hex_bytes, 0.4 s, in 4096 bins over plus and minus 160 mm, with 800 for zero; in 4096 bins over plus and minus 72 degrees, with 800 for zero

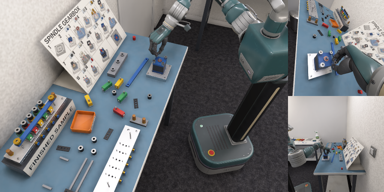R 72 801 903, -5 100 -6, -84 -8 -54, 9, tips 15 35 124, 24 59 125, 6 59 125, -10 41 59, -22 41 54. Base. Camera 915, 0 79 61, 100 0 0

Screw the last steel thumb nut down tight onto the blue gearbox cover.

7FE802814800800800FFF8008008008008008008008008008008008008078007F1800800800
